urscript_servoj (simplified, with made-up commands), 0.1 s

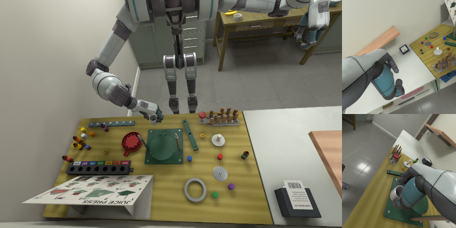R joints 43 47 -39 110 83 -77 -39, 557 -156 141, 0 0 -100, 13 99 0, 40, tips 21 26 153, 30 86 154, 6 86 154. L joints -29 66 70 126 82 -91 14, 383 572 421, 0 0 -100, -100 0 0, 12, tips 24 -35 133, 26 -81 135, 9 -54 93. Torso joints 569. Base. Camera 1045 54 899, -55 -12 -82, -2 99 -13
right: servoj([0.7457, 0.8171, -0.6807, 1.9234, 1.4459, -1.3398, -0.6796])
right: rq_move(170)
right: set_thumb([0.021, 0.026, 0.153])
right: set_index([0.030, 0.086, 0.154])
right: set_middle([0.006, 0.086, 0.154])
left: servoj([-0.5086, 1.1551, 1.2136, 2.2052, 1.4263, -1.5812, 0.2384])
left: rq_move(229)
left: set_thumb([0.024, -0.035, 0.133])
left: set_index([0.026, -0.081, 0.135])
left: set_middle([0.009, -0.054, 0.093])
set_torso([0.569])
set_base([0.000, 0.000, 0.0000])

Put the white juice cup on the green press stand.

right: servoj([0.7920, 0.7227, -0.7387, 1.8521, 1.4362, -1.3745, -0.7564])
right: rq_move(202)
right: set_thumb([0.021, 0.039, 0.151])
right: set_index([0.030, 0.079, 0.153])
right: set_middle([0.006, 0.081, 0.153])
left: servoj([-0.5081, 1.1553, 1.2129, 2.2058, 1.4269, -1.5798, 0.2399])
left: rq_move(230)
left: set_thumb([0.024, -0.036, 0.133])
left: set_middle([0.009, -0.055, 0.093])
set_base([0.000, 0.000, 0.0001])
